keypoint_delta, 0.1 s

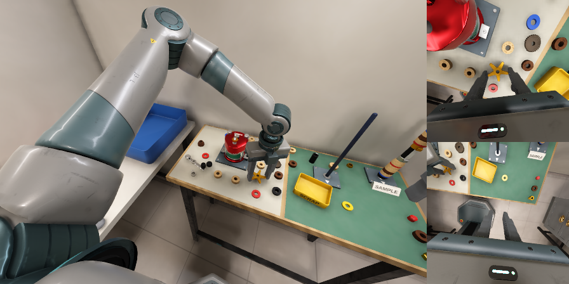R 388 271 149, 0 100 0, 93 0 -37, 29. L 169 512 367, 0 100 1, 99 0 13, 59. Base. Camera 1319, 0 67 74, 100 0 0

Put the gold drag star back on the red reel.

R500500500 L500491499490500499510500502 B500500500
